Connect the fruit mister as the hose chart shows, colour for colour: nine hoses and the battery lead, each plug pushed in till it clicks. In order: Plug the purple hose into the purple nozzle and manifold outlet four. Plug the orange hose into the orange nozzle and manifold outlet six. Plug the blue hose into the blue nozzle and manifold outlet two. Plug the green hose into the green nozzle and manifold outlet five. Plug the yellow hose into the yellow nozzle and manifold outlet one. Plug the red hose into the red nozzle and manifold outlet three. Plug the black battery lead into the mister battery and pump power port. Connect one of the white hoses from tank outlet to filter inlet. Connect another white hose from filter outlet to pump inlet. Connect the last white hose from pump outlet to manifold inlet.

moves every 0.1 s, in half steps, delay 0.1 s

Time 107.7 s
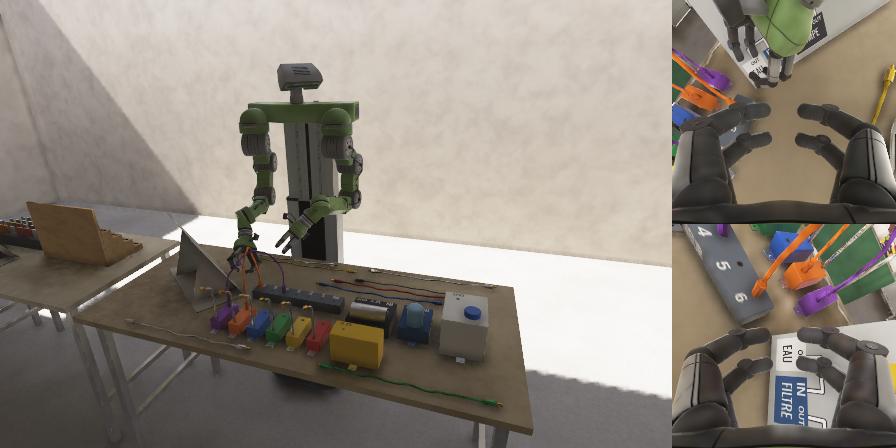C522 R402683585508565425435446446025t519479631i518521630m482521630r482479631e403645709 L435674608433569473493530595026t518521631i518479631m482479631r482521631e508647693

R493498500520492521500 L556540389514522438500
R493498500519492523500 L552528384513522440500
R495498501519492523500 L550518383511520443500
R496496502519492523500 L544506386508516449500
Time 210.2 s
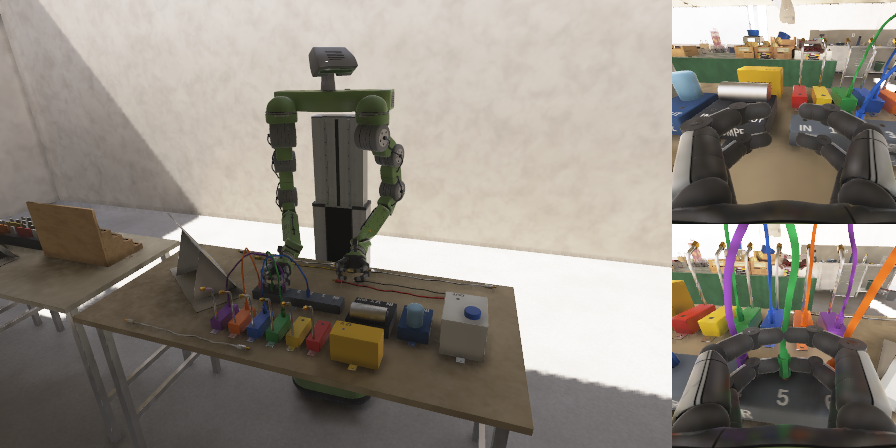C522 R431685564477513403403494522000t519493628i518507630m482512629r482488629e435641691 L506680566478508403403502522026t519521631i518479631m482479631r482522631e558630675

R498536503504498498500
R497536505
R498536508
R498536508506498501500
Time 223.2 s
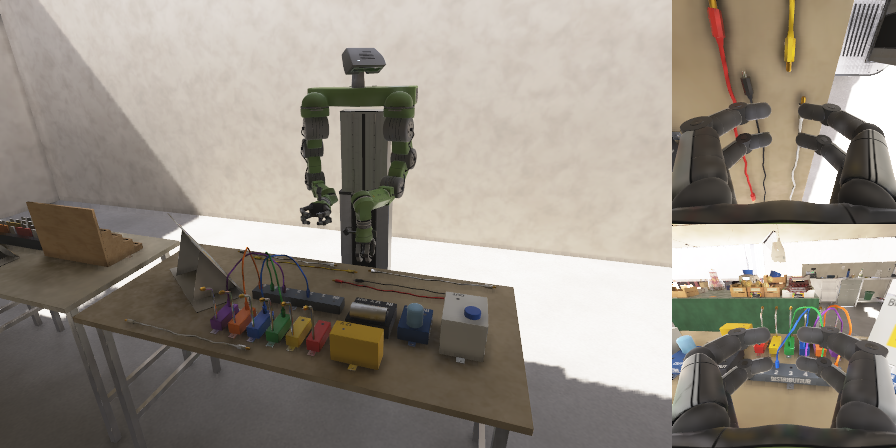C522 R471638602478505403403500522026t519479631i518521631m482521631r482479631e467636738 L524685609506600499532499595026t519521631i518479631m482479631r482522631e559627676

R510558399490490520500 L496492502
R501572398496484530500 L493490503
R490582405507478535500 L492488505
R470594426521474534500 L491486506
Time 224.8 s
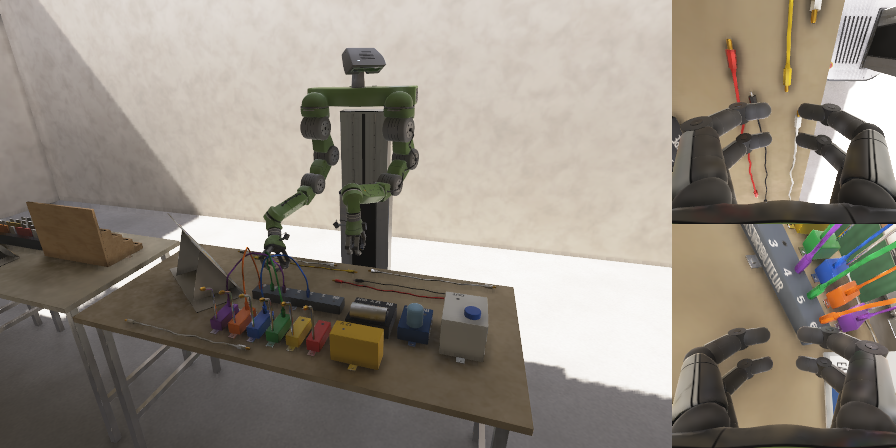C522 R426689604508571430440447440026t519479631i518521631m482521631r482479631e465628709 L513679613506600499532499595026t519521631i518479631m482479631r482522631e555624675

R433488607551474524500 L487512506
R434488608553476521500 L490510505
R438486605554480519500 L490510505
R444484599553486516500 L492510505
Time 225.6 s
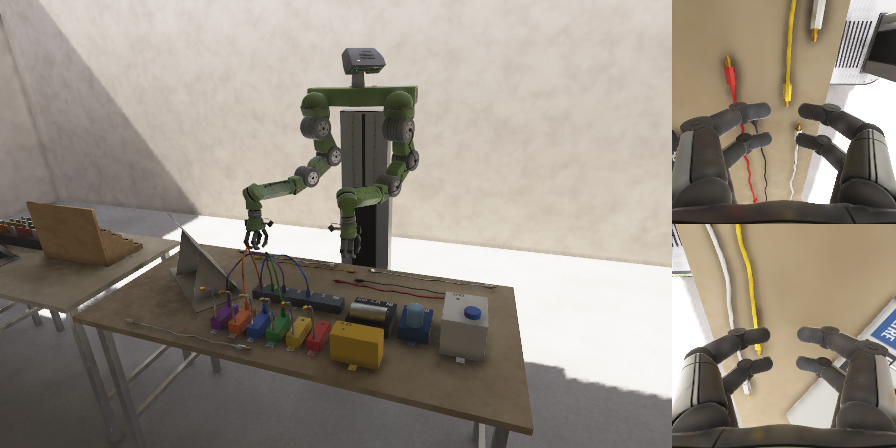C522 R401685646498600491468490406026t519479631i518521631m482521631r482479631e458619705 L509683614506600499532499595026t519521631i518479631m482479631r482522631e554625674

R482494533520500505500 L498504503
R491496518 L499502502
R499498506
hold
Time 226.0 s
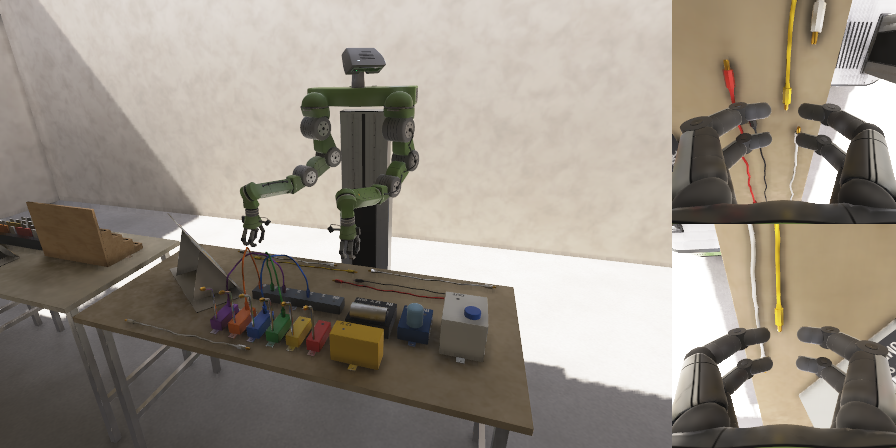C522 R397684652494600502468500405026t519479631i518521631m482521631r482479631e457618704 L508684615506600499532499595026t519521631i518479631m482479631r482522631e554625674

hold
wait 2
L503498502
L505498503
hold
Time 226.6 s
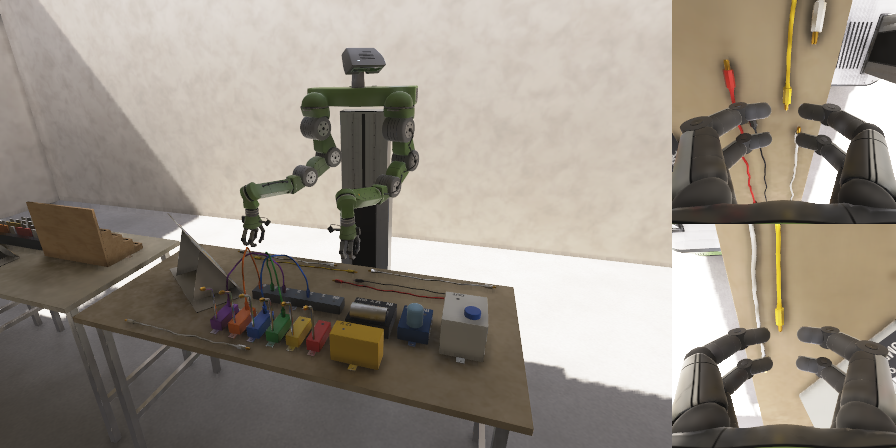C522 R397684652494600502468500405026t519479631i518521631m482521631r482479631e457618704 L508684615506600499532499595026t519521631i518479631m482479631r482522631e554625674

hold
hold
R511516502 L495518504
R519536500 L490538508
R528556501501502503500 L484556511497500501500
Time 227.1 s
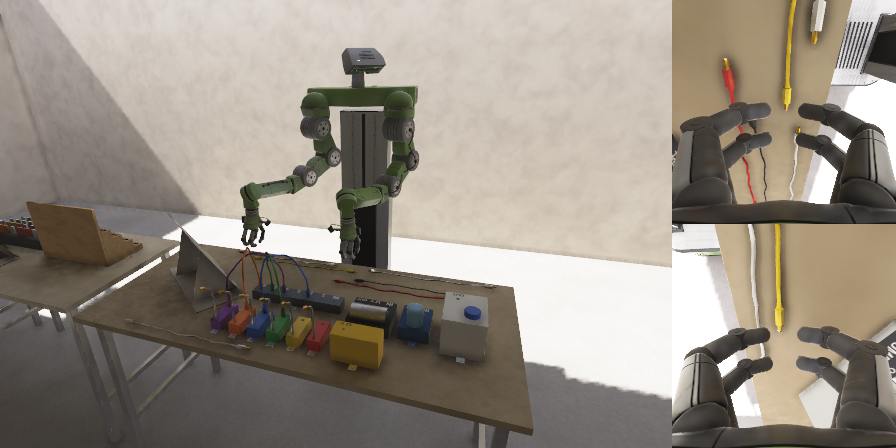C522 R399687652494600502468500405026t519479631i518521631m482521631r482479631e458620705 L508687615506600499532499595026t519521631i518479631m482479631r482522631e554626674

R529564499 L481564512
R528564501 L486564512
R519556500t500505500i500497500m500497500r500503500 L489556510t500496500i500503500m500503500r500497500
R512544500t500507500i500495500m500495500r500505500 L494544506t500493500i500505500m500505500r500495500
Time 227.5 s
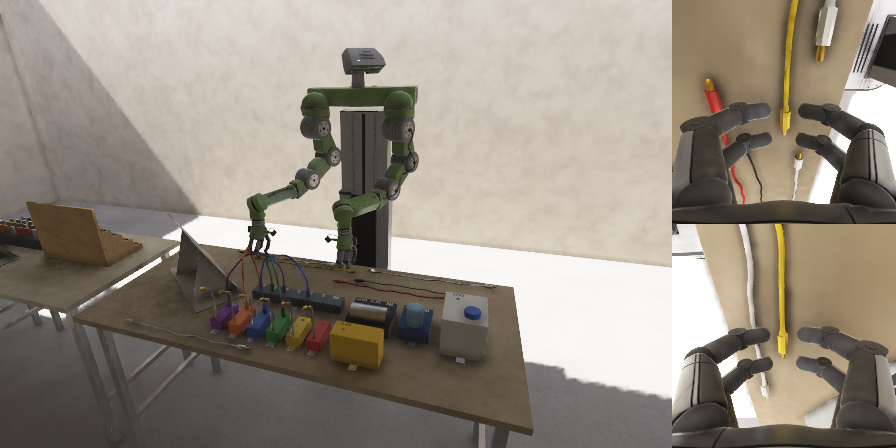C522 R403698652493600503467500405026t519479631i518521631m482521631r482479631e460623706 L504698617507600498532500595026t519521631i518479631m482479631r482522631e553629675

R506530501i500495500m500495500r500505500 L498532503i500505500m500505500r500495500
R503514502i500495500m500495500r500505500 L499516502i500505500m500505500r500495500
Rt500502500i500495500m500495500r500505500 Lt500498500i500505500m500505500r500495500
Ri500495500m500495500r500505500 Lt500498500i500505500m500505500r500495500
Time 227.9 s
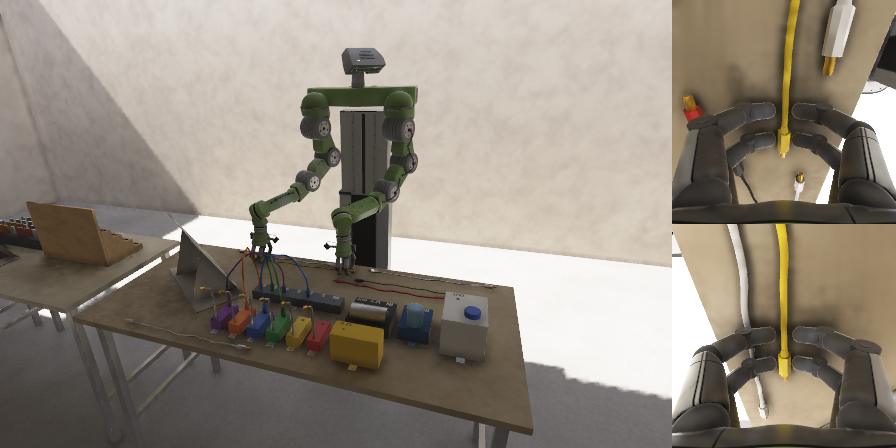C522 R405705652493600502468500405014t519485631i518515631m482515631r482485631e460625705 L503705618506600498532500595014t519515631i518485631m482485631r482516631e552631674

Rt500503500i500495500m500499500r500502500 Lt500497500i500505500m500505500r500495500
Rt500504500i500495500r500500499 Lt500497500i500505500m500500499r500500499
Rt500504500i500495500 Lt500496500i500505500m500500499r500500499
Rt500504500i500495500 Lt500496500i500505500
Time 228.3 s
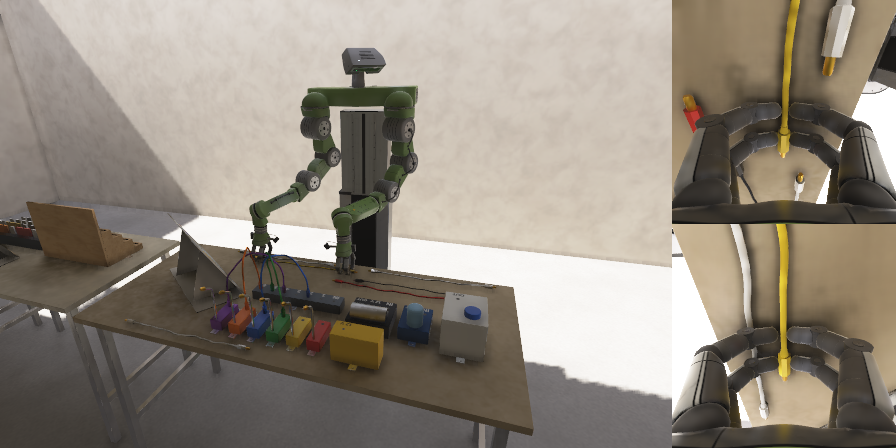C522 R405705652493600502468500405005t519488631i518510631m482514631r482486631e460625705 L503705618506600497532500595005t519511631i518490631m482486631r482514631e552631674

R502502501t500504500i500495500 Lt500496500i500506500
Rt500499500i500494500 Lt500495499i500506499
Rt500500499i500498499m500498499 Lt500496497i500507496m500507497r500493497
Rt500508495i500488492m500487493r500512494 Lt500489492i500518487m500518490r500482490
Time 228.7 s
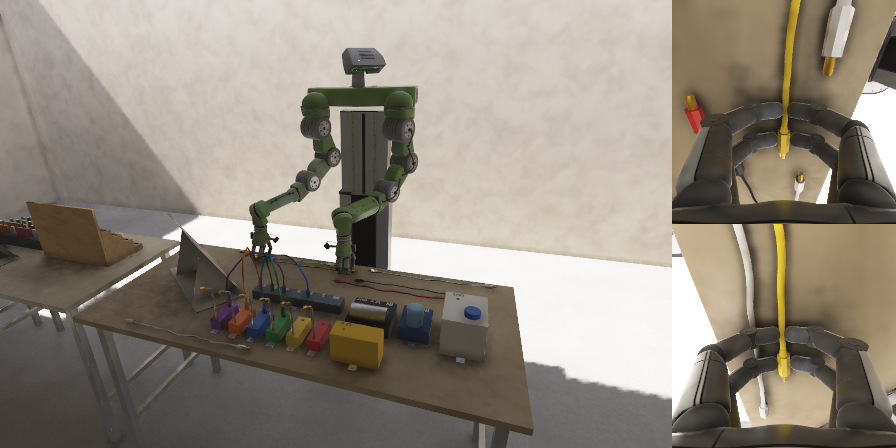C522 R405705651493600502468500405003t519489631i518508632m482514631r482485631e460625705 L503705618506600497532501595002t519510632i518492632m482486631r482515631e552631674

Rt500516490i500479484m500478485r500522486 Lt500482485i500527477m500526481r500474481
Rt500520486i500473477m500473479r500528479 Lt500481485i500528476m500527479r500472479
Rr500527480 Lm500527479
Rm500473480
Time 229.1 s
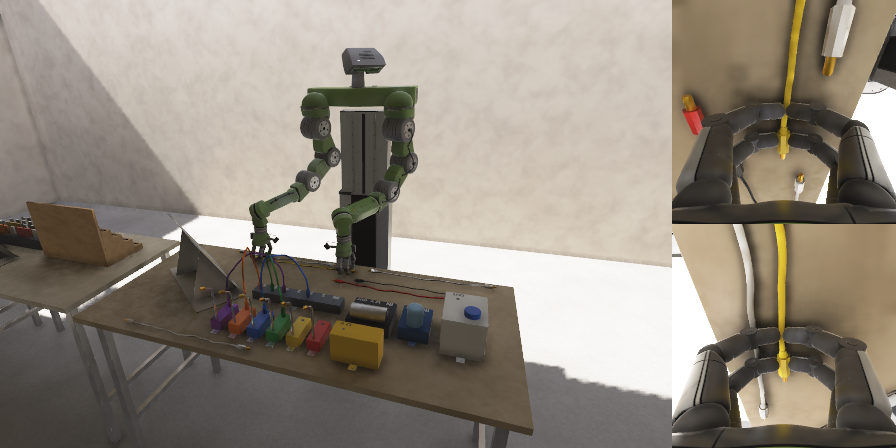C522 R405705652493600502468500405000t519490630i518506630m482511630r482487630e460625705 L503705618506600497532500595000t519509630i518493630m482488630r482512630e552631674

Lt499482486r500474480
hold
R502498501 L502496501
R505486499 L497482501
R509470494 L493462500
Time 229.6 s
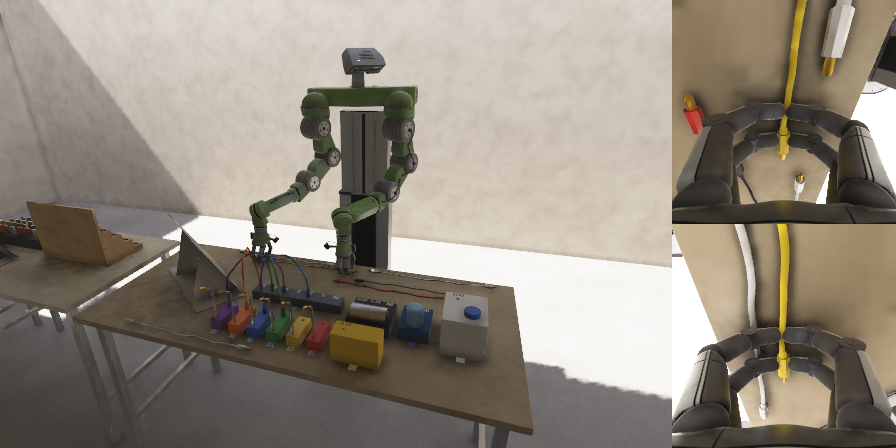C522 R405705652493600502468500405000t519491630i518506630m482511630r482487630e460625705 L503705618506600498532500595000t518509630i518494630m482488630r482512630e552631674

R513454482499502502500 L488440493498496503500
R517448468498504503500 L487428483498488508500
R519460441491510506500 L495424466495472516500
R520474416486520512500 L506428452493458524500e514490497
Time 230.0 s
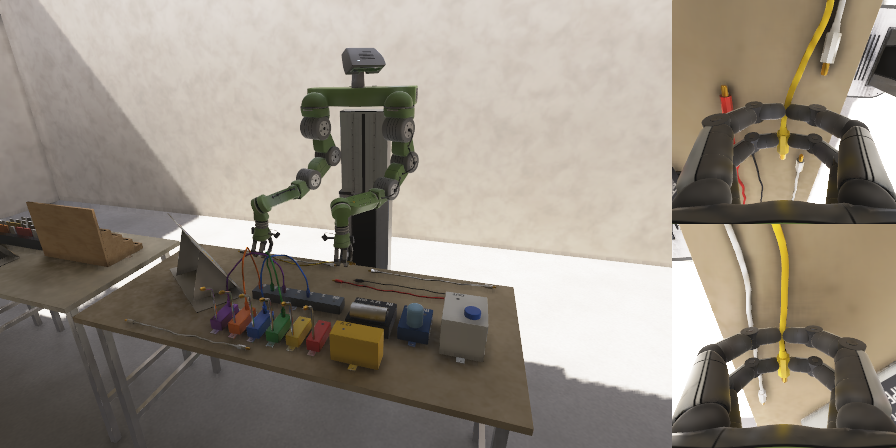C522 R408695644491600500464496407000t519491630i518506630m482511630r482487630e461622704 L501690614501600495523504597000t518509630i518494630m482488630r482512630e552627674

R528476404478528513500 L517434445490448529500e521496504
R539468405474534512500 L525442443488446530500e525498508
R546454413468538511500 L536444445488446530500e527496514
R553448425464542509500 L548448447490446529500e527500517
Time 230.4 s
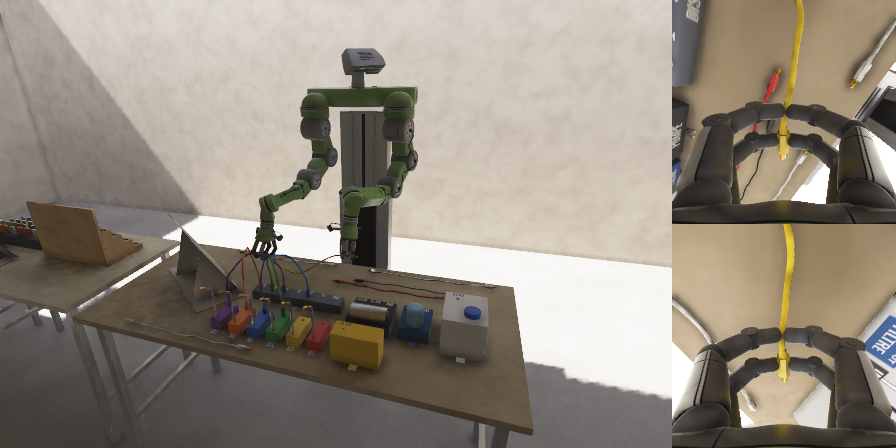C522 R415689624480597486445478420000t519491630i518506630m482511630r482487630e463622701 L505678601483597485483512598000t518509630i518493630m482488630r482512630e557626675

R556446436460542504500 L559446445488446528500
R558450444460540501500 L567448440486446527500
R560452452458538496500 L563446428486446527500
R563456461459538491500 L547446416487448529500
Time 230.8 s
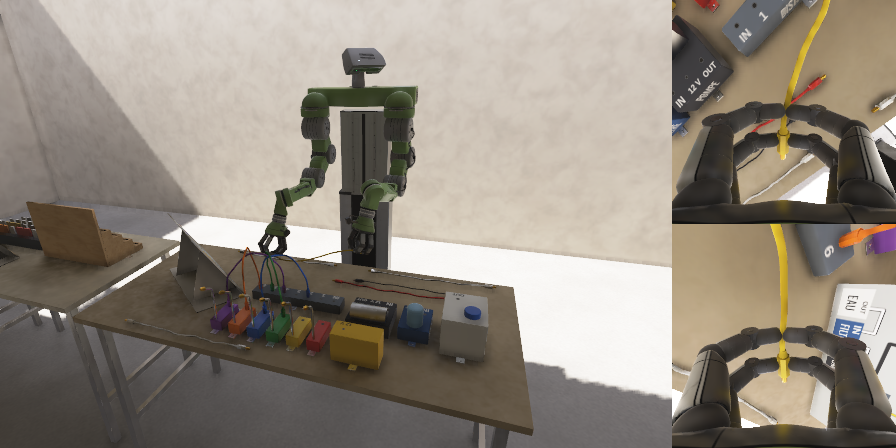C522 R425679612473591469427459445000t519491630i518506630m482511630r482487630e466621704 L516668590474592470449513585000t518509630i518493630m482488630r482512629e561626678

R569460474456534487500 L514450408486456531500
R578460487456532485500 L477456407485466533500
R573452511458530481500 L437462427486478531500
R560442532460530478500e514500581 L406470454486488531500e489498479
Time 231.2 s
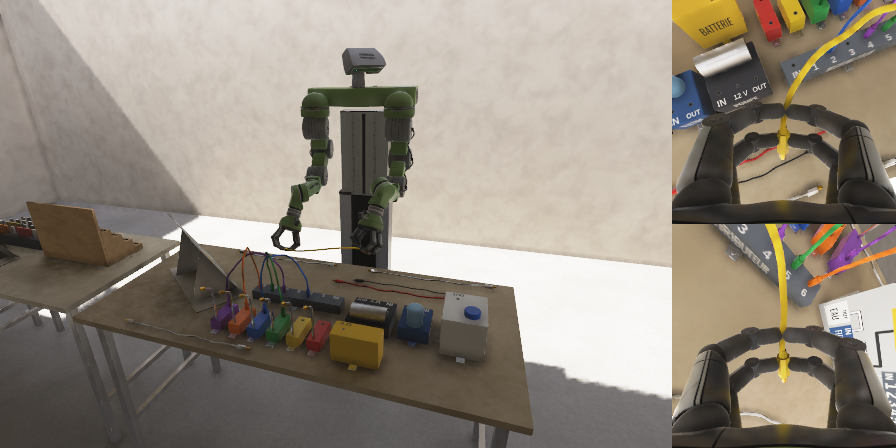C522 R442669607471580447412456482000t519491629i518506630m482511629r482487630e471621717 L514657569464580452424504564000t518509630i518493630m482488630r482512629e560625670

R540436550462532477500 L390474485488498530500
R523434558463534475500 L388476507491502527500
R509436562463534475500 L396476521493504526500
R500440561465534476500e505492553 L406476527495504527500e487520506
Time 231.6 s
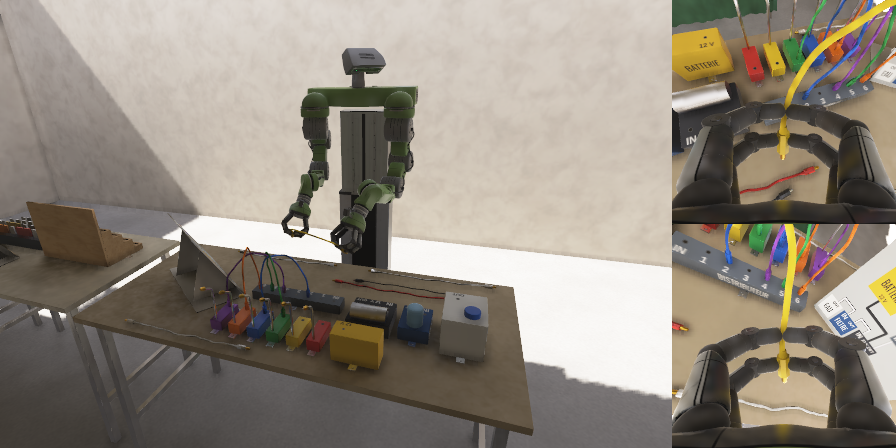C522 R448655618470569434405472514000t519491629i518506630m482511629r482487630e473619736 L492652568449568447423492564000t518509630i518493630m482488630r482512629e556625668

R493446557469530479500 L419470526495502527500
R488454551474526482500 L430468518496500526500
R486466546481522486500 L451468503497496524500
R488474535486518489500 L471470490499494521500
